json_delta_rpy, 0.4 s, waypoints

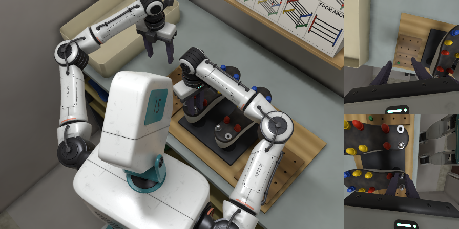R 417 62 183, 0 0 -100, -92 40 0, 24. L 528 268 221, 0 0 -100, 10 -99 0, 70. Base. Camera -190 -328 1344, 40 33 -85, 52 -85 -8

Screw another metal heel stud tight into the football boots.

{"right": {"position": {"x": 0.0, "y": 0.0, "z": -0.2}, "rotation": {"roll": 0.0, "pitch": 0.0, "yaw": 0.2}, "grip": 0.00}}
